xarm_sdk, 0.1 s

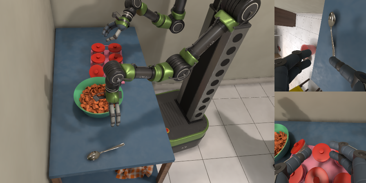R 558 -157 1001, 77 0 -64, 0 -100 0, 35, tips 0 -27 145, 12 26 146, -12 26 147. L 676 368 937, 10 63 -77, -4 -77 -64, 36, tips 0 27 145, 12 -26 147, -12 -26 146. Base. Camera 886 945 1839, -31 -59 -75, -93 35 11
right.set_servo_cartesian([558.2, -157.0, 1000.6, -179.6, -50.0, -0.2])
right.set_gripper_position(238)
right.move_thumb(0.0, -26.7, 145.5)
right.move_index(11.5, 25.6, 146.5)
right.move_middle(-11.5, 25.7, 147.0)
left.set_servo_cartesian([676.3, 368.1, 936.8, -140.4, -3.1, -5.7])
left.set_gripper_position(240)
left.move_thumb(0.0, 26.7, 145.2)
left.move_index(11.5, -26.2, 146.6)
left.move_middle(-11.5, -26.0, 146.4)
base.move(0.0, 0.0, 0.0)

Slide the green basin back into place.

right.set_servo_cartesian([558.2, -156.9, 1000.6, -179.6, -50.0, -0.2])
right.set_gripper_position(241)
right.move_thumb(0.0, -27.0, 145.5)
right.move_index(11.5, 26.0, 146.5)
right.move_middle(-11.5, 26.0, 147.0)
left.set_servo_cartesian([685.8, 357.7, 929.5, -136.0, -2.5, -25.9])
left.set_gripper_position(191)
left.move_thumb(0.0, 19.7, 144.2)
left.move_index(11.5, -20.2, 145.6)
left.move_middle(-11.5, -21.0, 145.4)
